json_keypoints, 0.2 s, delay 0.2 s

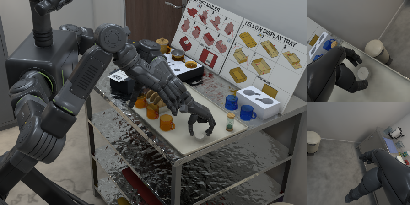R 429 -358 414, 0 0 -100, 100 0 0, 96, tips 15 -12 123, 21 106 124, 4 106 125, -13 107 122, -28 104 102. L 563 57 38, 0 0 -100, -97 -23 0, 47, tips 15 -16 125, 24 -78 125, 6 -77 125, -10 -41 66, -21 -39 59. Base. Camera 550 -1325 1036, -10 84 -53, 99 12 0
{"right": {"points": [429.2, -357.7, 534.4, 371.2, -358.0, 414.4, 487.2, -358.2, 414.4], "thumb": [14.9, -12.0, 123.1], "index": [21.1, 105.6, 124.2], "middle": [3.9, 106.3, 125.3], "ring": [-12.6, 106.7, 121.6], "little": [-28.2, 104.4, 102.2]}, "left": {"points": [562.3, 56.6, 157.7, 530.1, 49.3, 37.6, 594.9, 64.5, 37.7], "thumb": [15.1, -15.9, 124.8], "index": [23.7, -77.7, 125.5], "middle": [5.8, -77.4, 125.3], "ring": [-9.6, -40.6, 65.7], "little": [-21.3, -39.3, 59.2]}, "base": [0.0, 0.0, 0.000]}

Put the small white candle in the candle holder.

{"right": {"points": [429.7, -357.8, 534.1, 371.6, -358.0, 414.1, 487.6, -358.2, 414.1]}, "left": {"points": [561.7, 59.3, 157.5, 529.6, 51.9, 37.4, 594.3, 67.1, 37.6], "thumb": [15.0, -16.2, 124.8], "index": [23.6, -77.3, 125.5], "ring": [-9.6, -40.1, 65.2], "little": [-21.2, -39.3, 59.2]}, "base": [0.1, 0.0, 0.000]}
